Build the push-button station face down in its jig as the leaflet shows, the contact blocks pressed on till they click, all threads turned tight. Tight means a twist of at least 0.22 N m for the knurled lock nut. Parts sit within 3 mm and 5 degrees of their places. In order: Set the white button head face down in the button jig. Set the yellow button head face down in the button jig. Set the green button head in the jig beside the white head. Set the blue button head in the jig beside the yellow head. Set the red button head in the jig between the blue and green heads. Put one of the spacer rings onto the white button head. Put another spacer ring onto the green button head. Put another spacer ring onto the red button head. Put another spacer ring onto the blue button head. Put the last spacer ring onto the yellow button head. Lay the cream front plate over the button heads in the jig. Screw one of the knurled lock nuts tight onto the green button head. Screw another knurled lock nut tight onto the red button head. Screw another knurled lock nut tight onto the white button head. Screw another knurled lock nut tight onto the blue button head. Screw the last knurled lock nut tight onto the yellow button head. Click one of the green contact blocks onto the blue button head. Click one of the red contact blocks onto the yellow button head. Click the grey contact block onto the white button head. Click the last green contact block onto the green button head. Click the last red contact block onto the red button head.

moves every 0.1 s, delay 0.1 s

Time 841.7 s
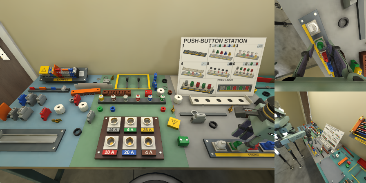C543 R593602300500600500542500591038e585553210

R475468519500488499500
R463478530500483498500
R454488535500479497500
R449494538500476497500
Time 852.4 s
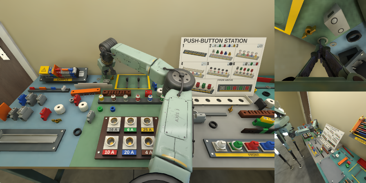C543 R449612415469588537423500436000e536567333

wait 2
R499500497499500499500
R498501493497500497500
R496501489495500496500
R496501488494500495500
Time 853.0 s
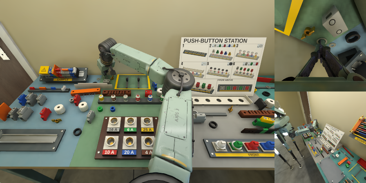C543 R449612414471589536423500436000e535567334

R496501488494500495500
R497500490496500496500
R498500494497500498500
R500501497
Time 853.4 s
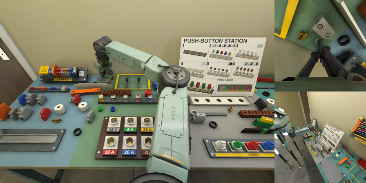C543 R447613410476593529423500436000e532564335

R500501499
hold
hold
R500494500
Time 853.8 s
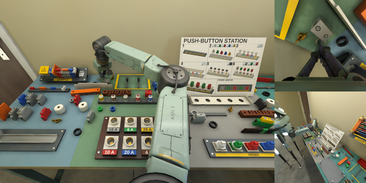C543 R447613409477593528423500436000e531564335

R500488499499502499500
R500482497497509497500
R501479494494517496500
R501473491489528494500
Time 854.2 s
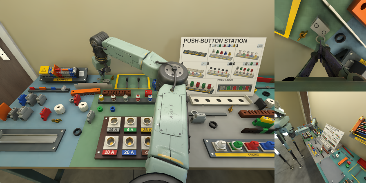C543 R447608408481594527418500443000e530561335

R502468489486538494540
R501471489486546496540
R501479492488550498540
R501487496490552500538
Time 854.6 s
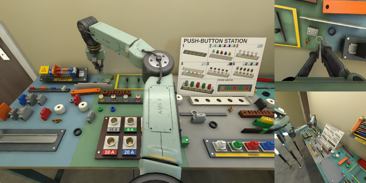C543 R448596404498599514400499495008e517552335

R500491498492553501500
R500492499494553502500
R499493499495553503500
R500496501496553504500
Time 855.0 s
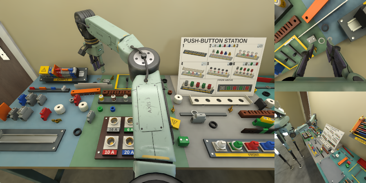C543 R448592403502600503424500564043e506550335

R500498502498553504500
R502500503499554504500
R502500503500552504500
R502501503501547503500
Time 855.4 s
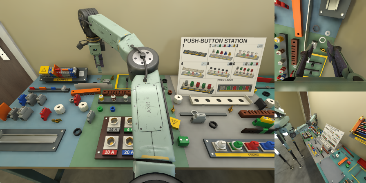C543 R449591404497600500488499599043e506549335

R501501503501539502500
R501501503501527502500
R500500501501517501500
R500500501500509500500
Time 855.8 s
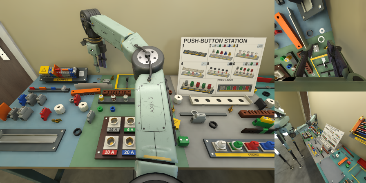C543 R449592405495600504536498593043e509548334

R500500500500505500500
hold
hold
hold
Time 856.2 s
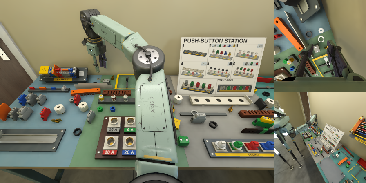C543 R449592405495600505542498591043e510548334

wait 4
R500506502
R500514503
R500529504
R499539504
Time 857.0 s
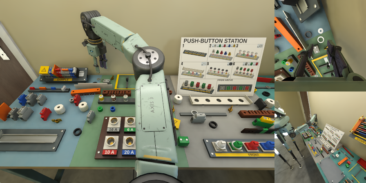C543 R449594406495600505542498591043e510549335

R499539503
R498533502
R499524501
R499517500
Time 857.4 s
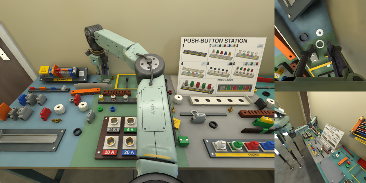C543 R449609407495600505542498591043e511556336

R500507500
R500503500500500500484
hold
R500501500
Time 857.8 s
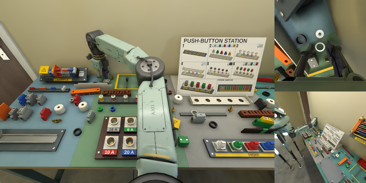C543 R448613407495600505542498591043e512558337

hold
hold
hold
hold
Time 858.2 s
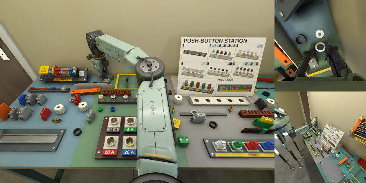C543 R448614407495600505542498591031e512558337

R500500500500500500495
hold
hold
R500494500500500500490
R500486500
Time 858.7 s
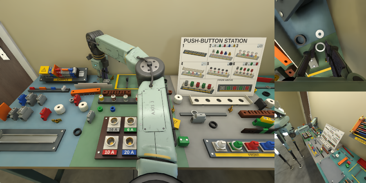C543 R448614407495600505542498591030e512558337

R499472500
R500462499
R504455497
R512457492
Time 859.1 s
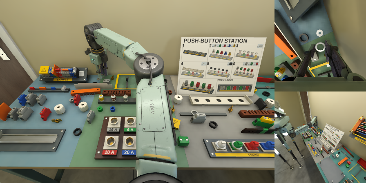C543 R448603407495600505542498591030e510554336

R527464483
R541475474500501500500
R550487468
R553495465
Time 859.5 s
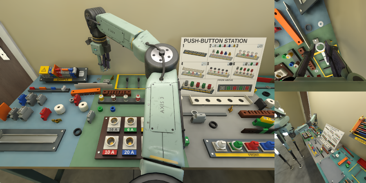C543 R458589400495600506542497591030e522545332

R553500465498501500500
R554501464
R554501464499501500500
R555501464499501500500
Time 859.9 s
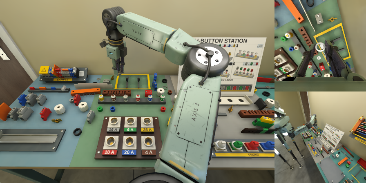C543 R479587386495600506544497590030e547542321

R554500465
R554501465499501500500
R555501464499501500500
R555501464499501500500
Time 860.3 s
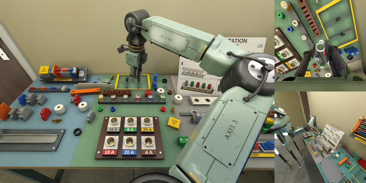C543 R501587371495600506545497589030e568541305

R554500465499501500500
R555501464
R555501464499501500500
R553501465499501500500
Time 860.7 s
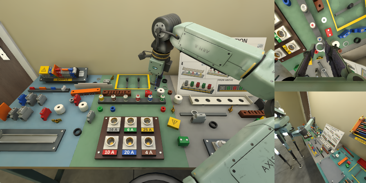C543 R523587356495600506546497589030e583544284

R555500464
R554500464499501500500
R554501465
R553501465499501500500e507506446
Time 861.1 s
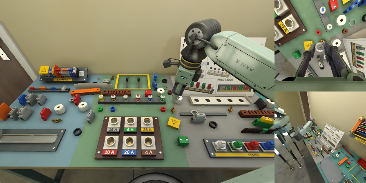C543 R545587342495600506547497588030e592549262

R555501464e501499443
R554500465500502499500e498501447
R554500465e494498449
R554500465e491496453
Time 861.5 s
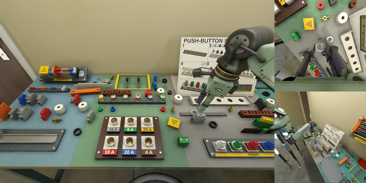C543 R567588327495600506549498587030e593551240

R553500465499501500500e492501460
R554501465e490499463
R552505466500501500500e488496466
R551510466500501499500e490502471
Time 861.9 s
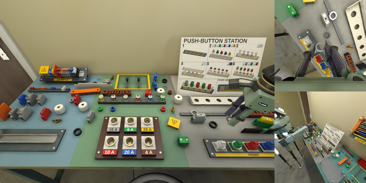C543 R588588313494600505550498587030e589551222

R541519474500501499500e495512479
R531527481
R516526490
R505518496
